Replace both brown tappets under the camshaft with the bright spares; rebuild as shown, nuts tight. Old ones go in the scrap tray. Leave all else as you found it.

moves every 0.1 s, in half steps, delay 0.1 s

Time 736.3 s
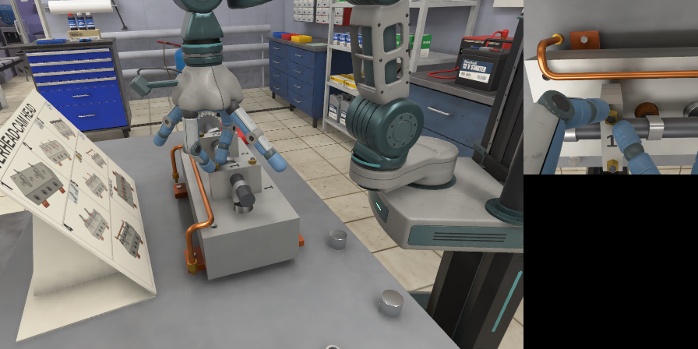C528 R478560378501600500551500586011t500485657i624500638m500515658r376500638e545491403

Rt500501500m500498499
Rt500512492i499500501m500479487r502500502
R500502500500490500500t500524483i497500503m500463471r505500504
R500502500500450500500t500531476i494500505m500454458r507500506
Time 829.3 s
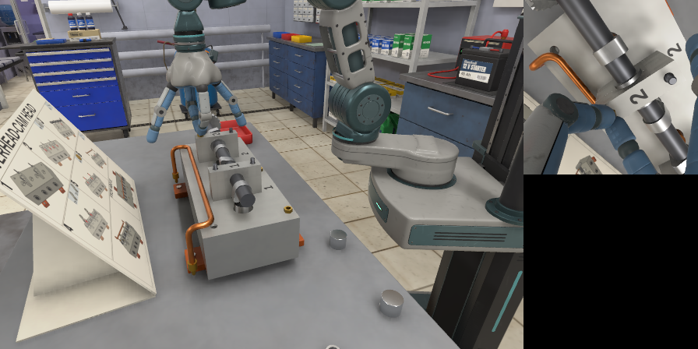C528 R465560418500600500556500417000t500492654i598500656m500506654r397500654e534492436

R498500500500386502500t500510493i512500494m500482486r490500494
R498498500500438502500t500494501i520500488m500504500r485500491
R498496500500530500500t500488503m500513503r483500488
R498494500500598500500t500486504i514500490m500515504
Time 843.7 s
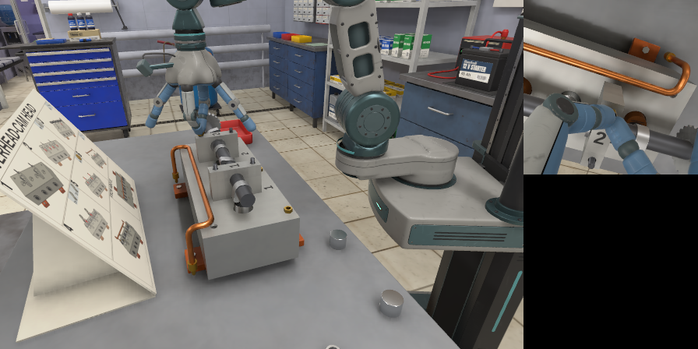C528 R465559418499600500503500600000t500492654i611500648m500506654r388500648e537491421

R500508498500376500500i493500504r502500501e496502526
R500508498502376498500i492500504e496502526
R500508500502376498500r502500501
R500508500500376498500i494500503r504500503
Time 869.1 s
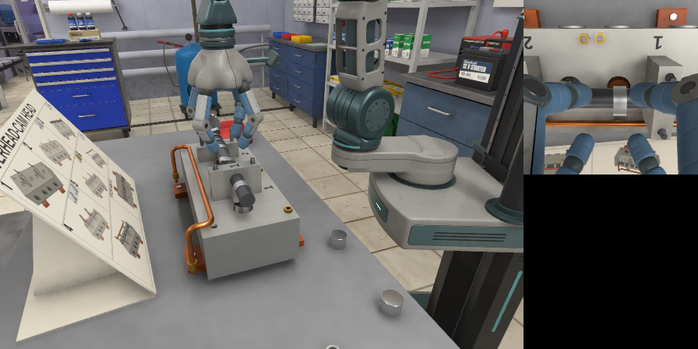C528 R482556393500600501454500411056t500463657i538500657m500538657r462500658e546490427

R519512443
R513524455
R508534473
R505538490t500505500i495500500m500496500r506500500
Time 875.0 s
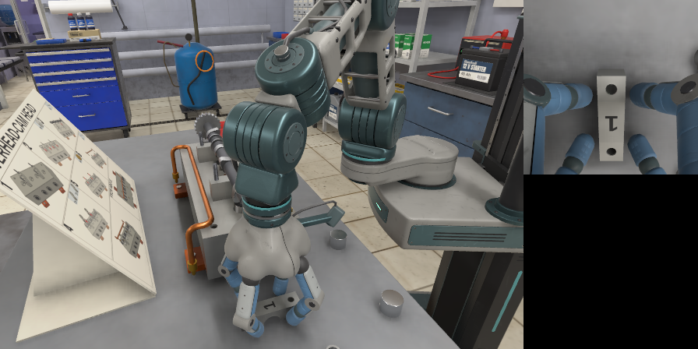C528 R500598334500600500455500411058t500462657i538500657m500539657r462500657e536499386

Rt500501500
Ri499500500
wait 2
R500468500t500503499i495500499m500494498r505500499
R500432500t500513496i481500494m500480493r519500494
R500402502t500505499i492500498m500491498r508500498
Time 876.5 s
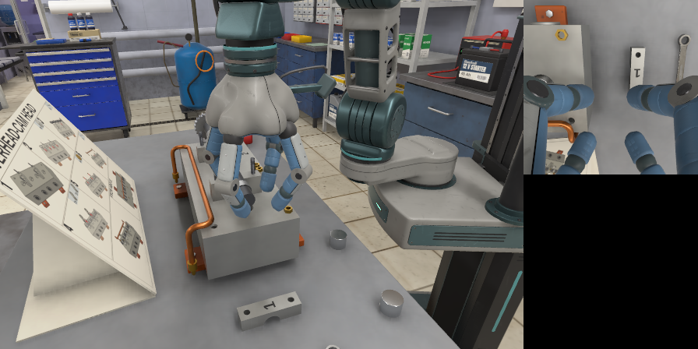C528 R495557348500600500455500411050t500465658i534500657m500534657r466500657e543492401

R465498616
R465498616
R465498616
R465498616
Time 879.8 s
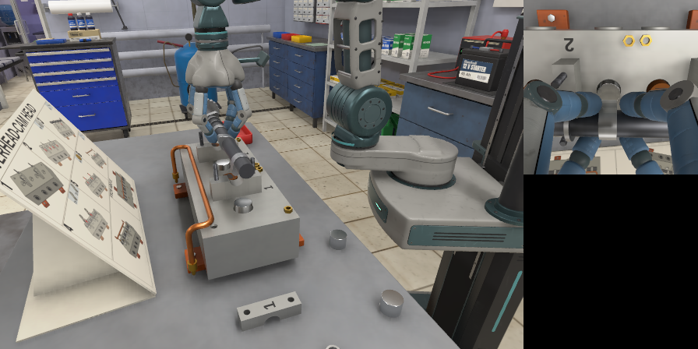C528 R477556409501600499455500411032t500475656i525500656m500526656r474500656e546490432

R538480534
R553488547
R564490558
R570492566
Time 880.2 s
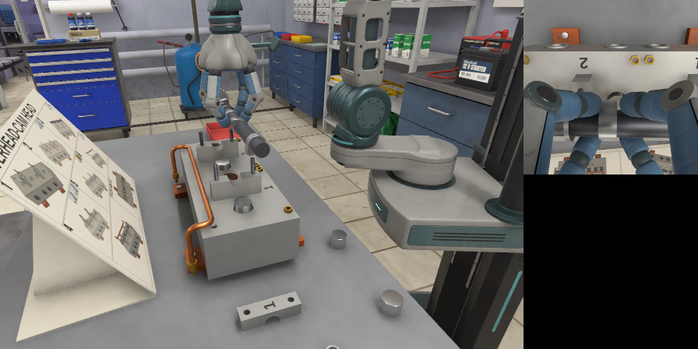C528 R484552415500600499455499411032t500475656i525500656m500526656r474500656e554489437

R572492566
R572492564
R570496562e570514538
R557512553
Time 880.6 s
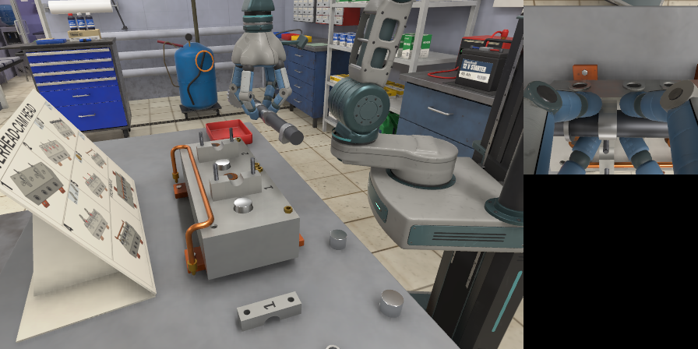C528 R499553429500600499455499411032t500475656i525500656m500526656r474500656e570491444

R540532540
R521556519506500502500
R508574506510500503500
R502584500514500503500
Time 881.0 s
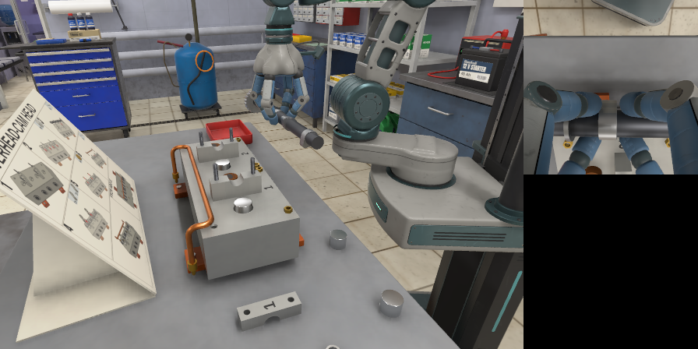C528 R508562438500600499455499411032t500475656i525500656m500526656r474500656e580493449

R500586498516500503500
R500584498514500503500
R500578498512500505500e457490511
R500562498e451486525
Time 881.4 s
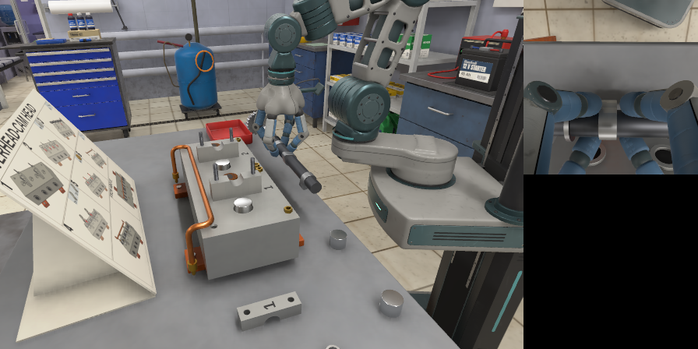C528 R509582438498600507455506411032t500475656i525500656m500526656r474500656e576492449

R500542500e455490523
R502524498e469494512
R502510496e480500505
R500502498e488502503
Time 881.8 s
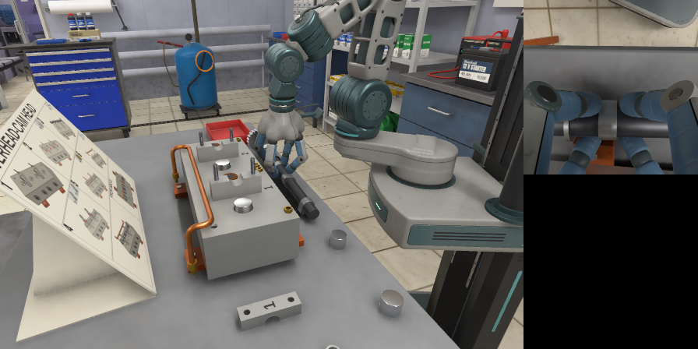C528 R509595438497599510455507411032t500475656i525500656m500526656r474500656e567489452

R500500500e490502503
R500498500e492502502
R502496500e496502500
Re496502498
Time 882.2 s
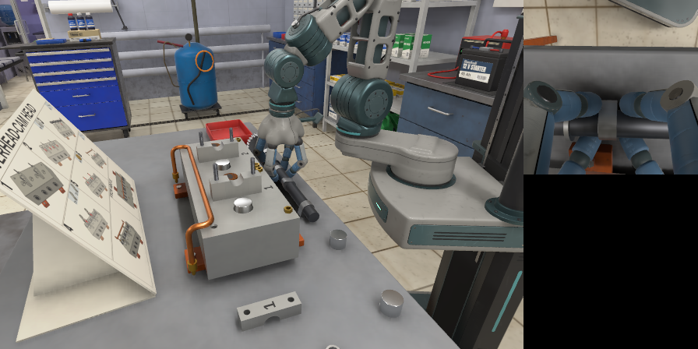C528 R508597438497600509455507411031t500475656i525500656m500526656r474500656e564489453

hold
hold
R500490500500500500500
hold
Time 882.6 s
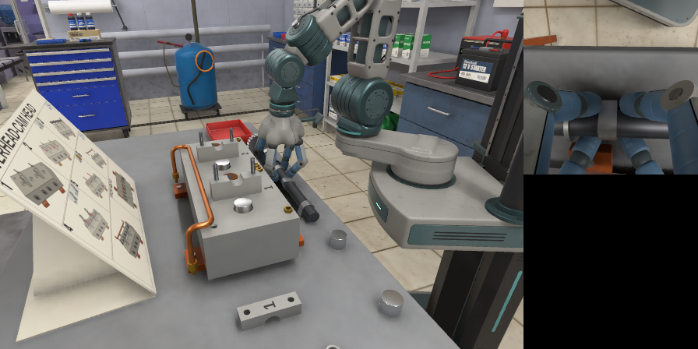C528 R509597438497600509455506411031t500475656i525500656m500526656r474500656e564489453

hold
hold
R500500500t500529483i460500472m500458471r541500471
Rt500514494i480500490m500479490r521500490
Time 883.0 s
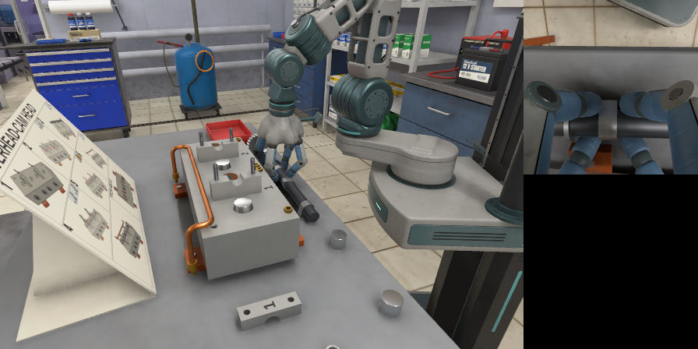C528 R508597438497600508455506411031t500475656i525500656m500526656r474500656e565489453

Rt500499500i501500500m500501500r499500500
Rt500497500i503500500m500503500r497500500
Rt500496500i504500500m500504500r496500500
Rt500487500i513500500m500513500r487500500
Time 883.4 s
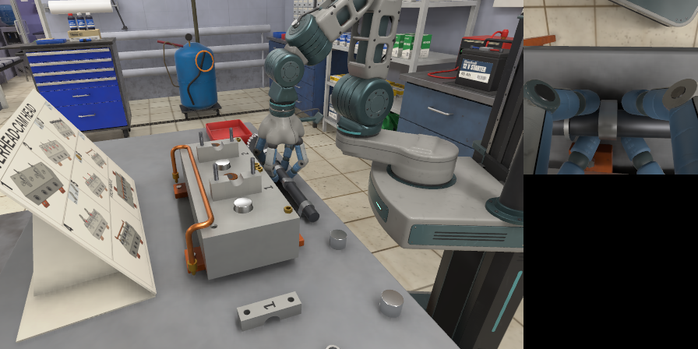C528 R509597438497600509454506411038t500472657i529500656m500529657r471500657e564489453

Rt500481500i520500500m500519500r482500500
R500500498t500481499i520500500m500514500r487500500
Rt500486499i512500500m500507500r493500500
Rt500496500i501500500
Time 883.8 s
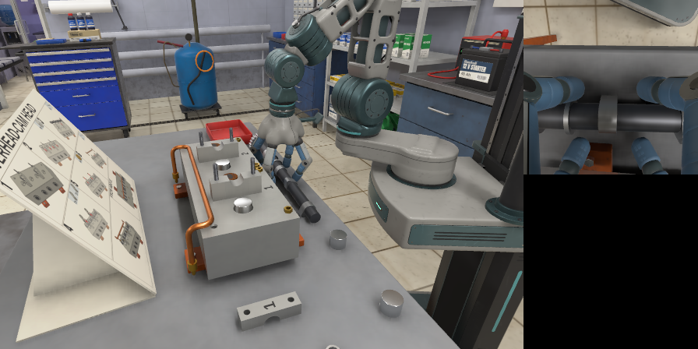C528 R508597438496600509454506411071t500454657i546500657m500544657r456500657e564489453

Rt500504501i496500501m500500501
Rt500506501
hold
hold
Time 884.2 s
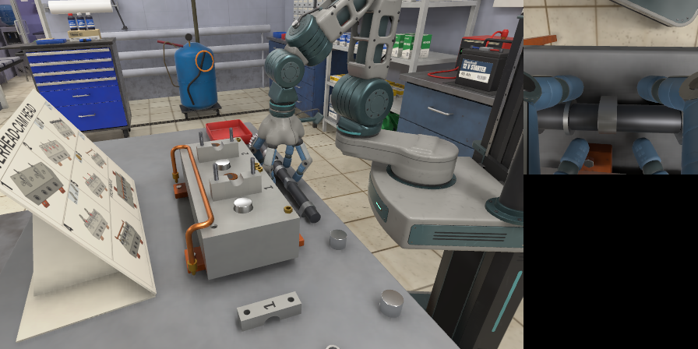C528 R509597438497600509455507411072t500454657i546500657m500545658r455500657e564489453

hold
R500490500502500500500
R500476502e511500513
R500456502498500498500e520500527
R500436502494500498500e530500530
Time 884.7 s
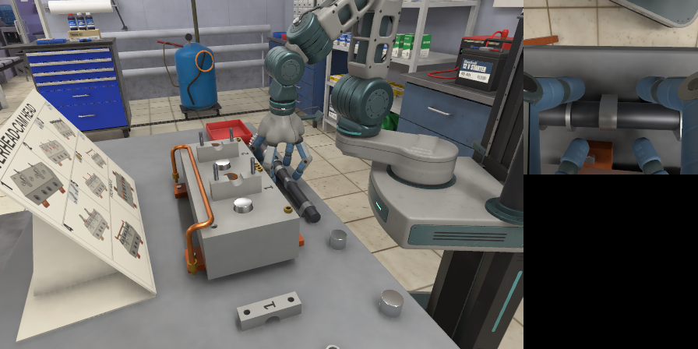C528 R509595438497599510455507411072t500454657i546500658m500545658r455500657e565489454

R500420502492500498500e538502526
R500408500492500496500e537504520
R500410500492500496500
R498418500494500496500
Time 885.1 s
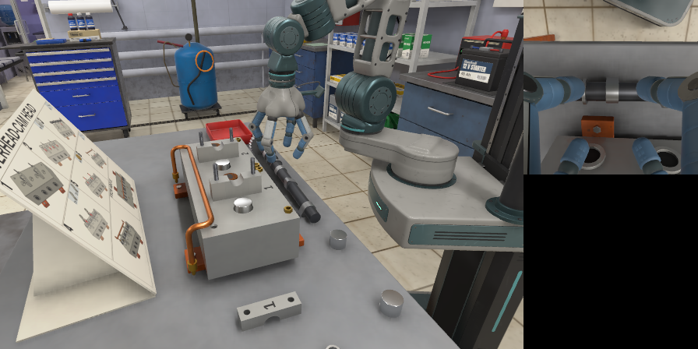C528 R509579438498600505455503411072t500454657i546500658m500545658r455500657e573489460

R498434500494500496500
R498450502
R500472502
R500490500
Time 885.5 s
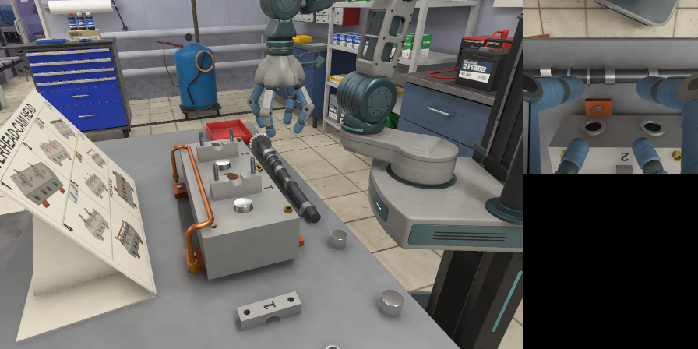C528 R509564438499600501455500411072t500454657i546500658m500545658r455500657e577490461

hold
R500500500
hold
Rt500499500i502500500m500501500r498500501
Rt500491503i516500503m500510503r483500503
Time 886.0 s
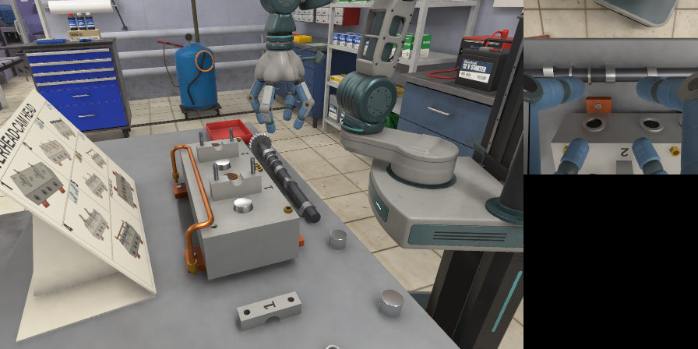C528 R509563438500600501455500411072t500454657i546500658m500545658r455500657e577490461

Rt500475504i538500502m500526504r457500501
Rt500465502i566500487m500539501r439500490
Rt500467498i560500481m500539497r441500480
Rt500476496i541500480r465500484
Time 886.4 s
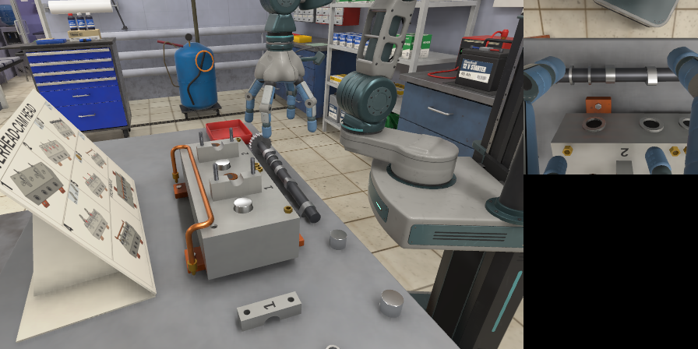C528 R509563438500600501455501411131t500424661i594500657m500574661r407500656e577490461

Rr480500486
Ri509500493r490500492
Rr494500496
R498492500498504500500t500508500m500492500r497500497
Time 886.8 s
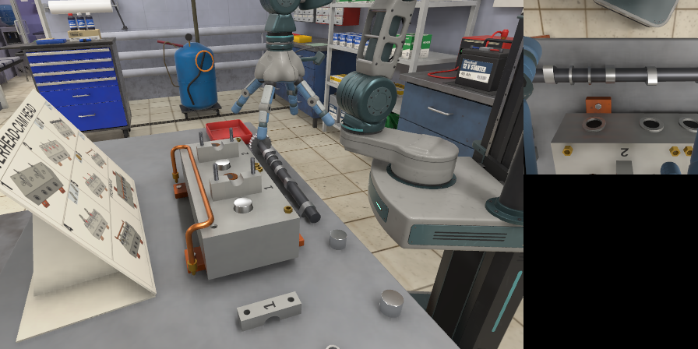C528 R509563438500600501455501411160t500407658i622500640m500593658r378500640e577490461

R490472499498510500500t500512500m500488500
R480458497500514500500t500511500
R462466494500516500500t500510499m500490499
R446482493500518500500t500511499m500490499
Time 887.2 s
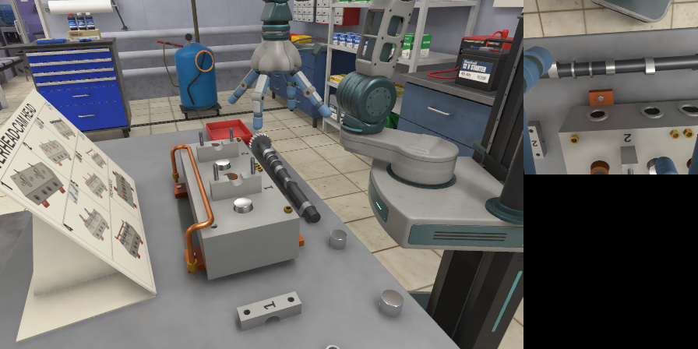C528 R506557437500600500448500415144t500419658i624500638m500582658r376500638e575490460

R429494492500522500500t500511500m500489500
R417500489500524500500t500512500m500488500
R407502487500526500500t500513500m500488500
R405502488500528502500t500512500m500488500
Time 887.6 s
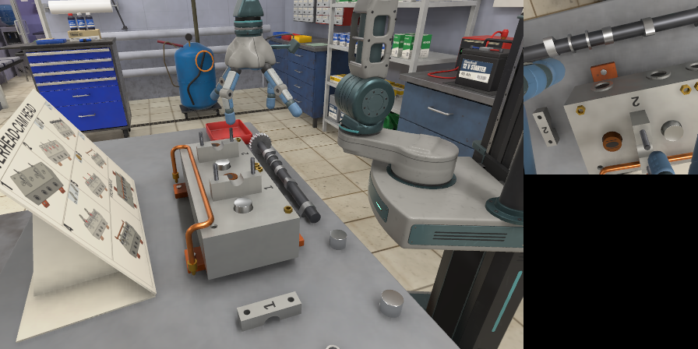C528 R490555436501600500435500424116t500434657i624500638m500569658r376500638e562489454

R415500489500526502500t500512500m500488500
R429504490500520502500t500512500m500488500
R444518493500514502500t500512500m500488500
R458532495500508502500t500512500m500488500
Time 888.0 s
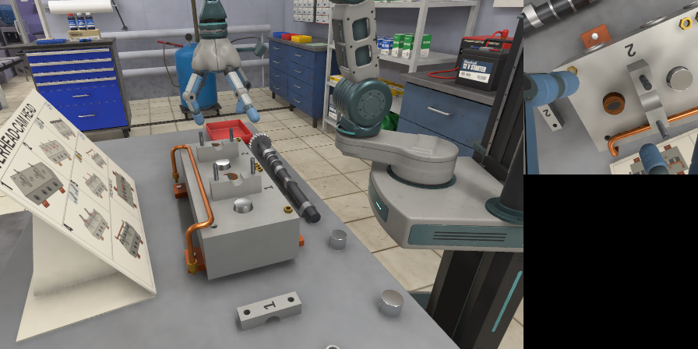C528 R473556433501600500423500436086t500449657i624500638m500555658r376500638e545490448

R476540495500504502500t500512500m500488500
R492536498t500512500m500488500
R500520500t500511500m500487500
Rt500505500m500488500
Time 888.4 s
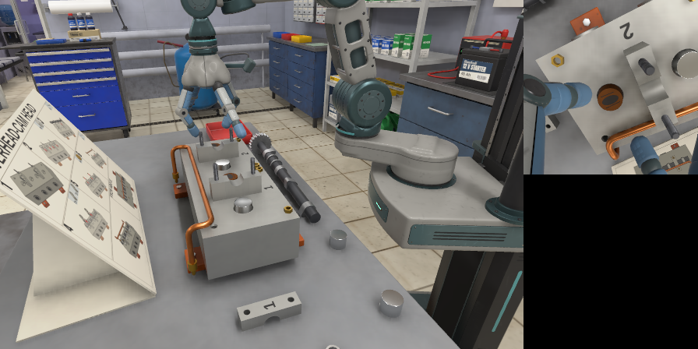C528 R469564433501600500421500439057t500464658i624500638m500541658r376500638e539492446

R500500500t500503500m500494500
Rt500502499m500498499
Rt500501500m500498500
R500518500t500504499m500493498r501500501
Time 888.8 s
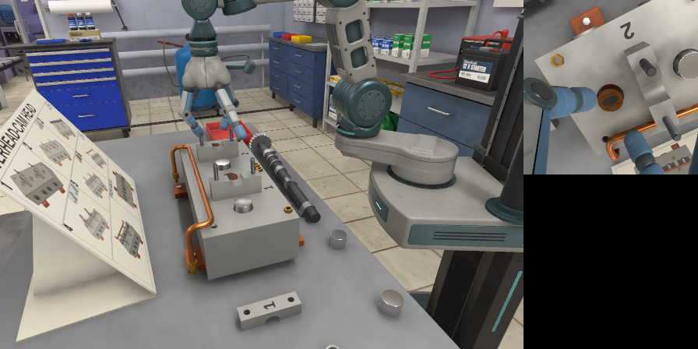C528 R469564433500600500421500439044t500469657i624500638m500533657r376500638e539492446

R500542500t500508497i497500503m500485495r504500503
R500552500t500499500m500500501r503500503
R500544500i501500499m500504501r499500499
R500526500t500495502i502500498
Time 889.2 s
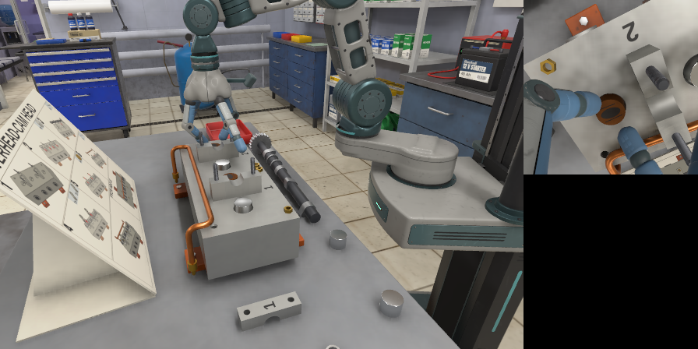C528 R469572433500600500421500439033t500473656i622500640m500525656r379500640e538492446

R500510500
hold
Rt500502500m500499500
R500500500t500505500m500496500
hold
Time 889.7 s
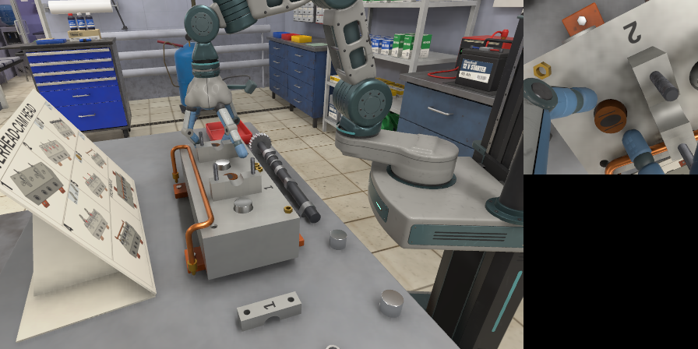C528 R469574433500600500421500439041t500470657i624500638m500530657r376500639e538492446

Rt500505500m500496500
Rt500505500m500496500
Rt500505500
Rt500505500m500496501
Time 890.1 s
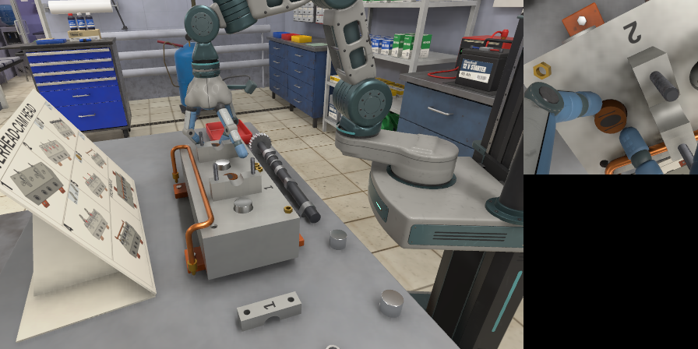C528 R469574433500600500421500439030t500476657i624500638m500525657r376500638e538492446

Rt500501500m500499500
Rt500506497i497500502m500491496r501500501
Rt500511494i493500506m500483491r505500504
Rt500514492m500480489r507500506
Rt500513493i493500505r507500506
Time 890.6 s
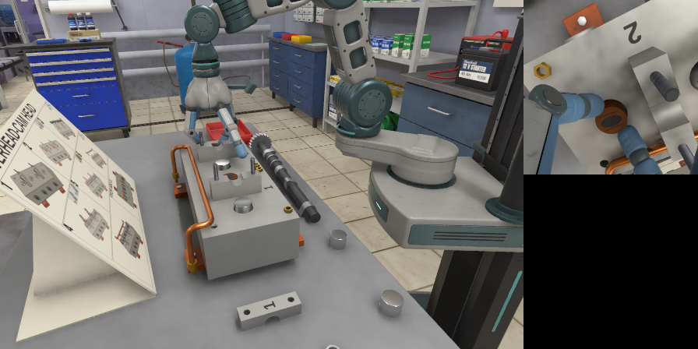C528 R469575433500600500421500439026t500478657i621500640m500523657r378500640e538492446

Rt500513494i493500505m500480490r507500505
Ri493500505r507500505
Ri493500505r507500505
Ri493500505r507500505
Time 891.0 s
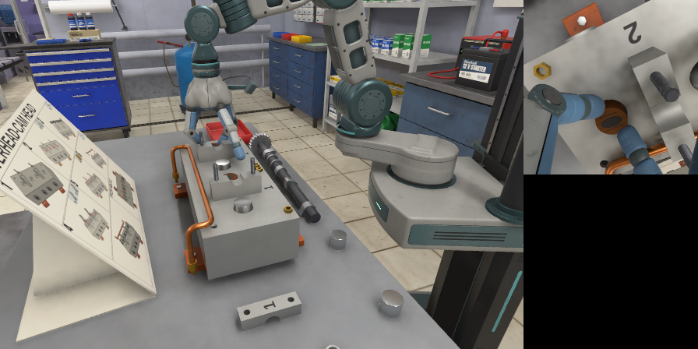C528 R469575433500600500421500439025t500479656i613500647m500523657r387500647e538492446

R500492500i493500504r507500505
R500472500i493500504r506500504
R500450500i492500504r503500501
R500430500i493500504r499500499
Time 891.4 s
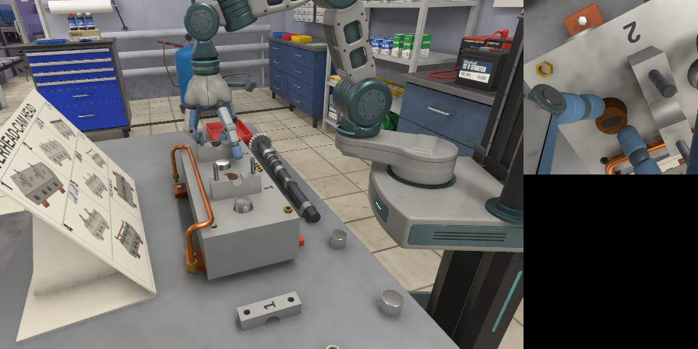C528 R469572433500600500421500439025t500479657i605500652m500523657r394500652e538492446

R500422502r500500499
R501432510500498500500r504500502
R499450522500494500500
R496474542500486500500i499500500r506500503
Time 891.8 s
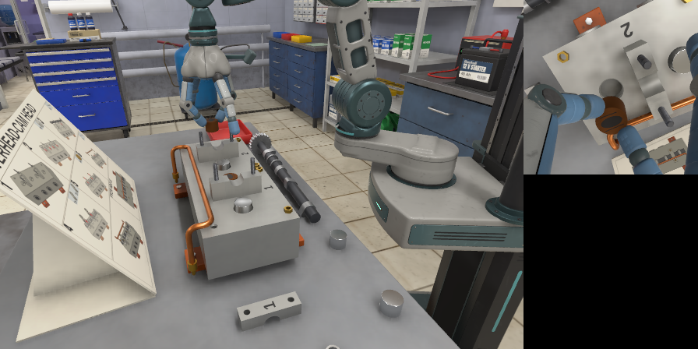C528 R469557434500600500421499438025t500479657i598500656m500523657r396500652e540491446

R496496564502476500500
R497512586502468498500
R496522598500462500500
R496528606500460500500
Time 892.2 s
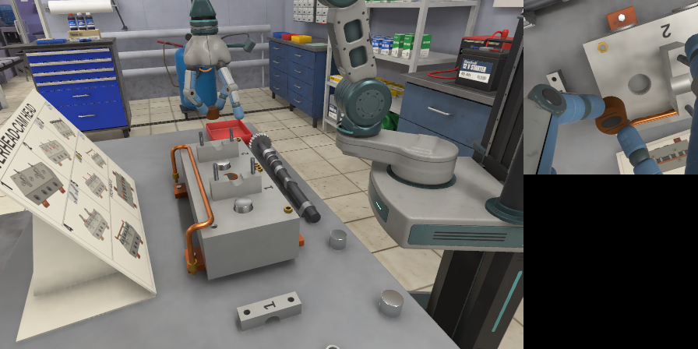C528 R468555446500600500433500426025t500479657i597500656m500523657r401500655e540492451

R496530608500458500500e495514550
R494530609500458500500
R495530611500460502500
R494530609502460502500
